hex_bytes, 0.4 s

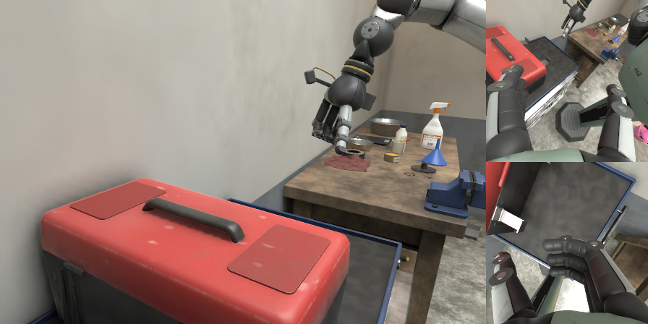R 174 173 701, -35 93 -11, -5 10 99, 59, tips 0 -97 131, 23 -21 121, 0 -21 121, -23 -21 121. L 241 11 214, -4 47 88, 97 -19 15, 126, tips 0 76 145, 23 -74 147, 0 -74 147, -23 -74 147. Camera 403, 1 30 96, 100 -4 0

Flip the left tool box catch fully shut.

7AF7C1C3787E7258A089B8007F47FD8007F07B08007F07B08007F07B0802800804800800800000800800800800800800800800800800800800
